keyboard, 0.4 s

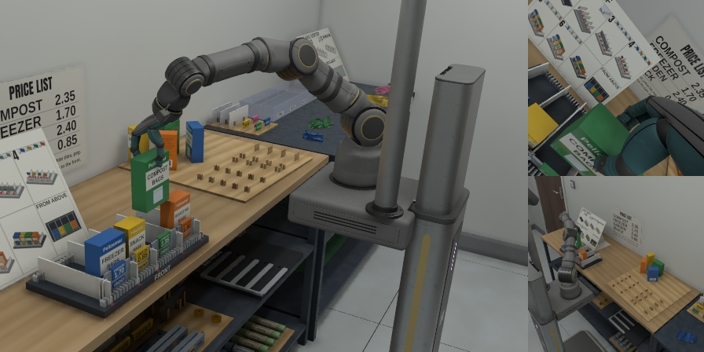R -221 504 1340, 12 99 -4, -89 13 44, 34, tips 12 16 104, 17 62 105, 4 63 105. Base. Camera 757, 2 36 93, 100 -6 0

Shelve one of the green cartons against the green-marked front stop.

> d2 f52 k1 e1 j1 x15
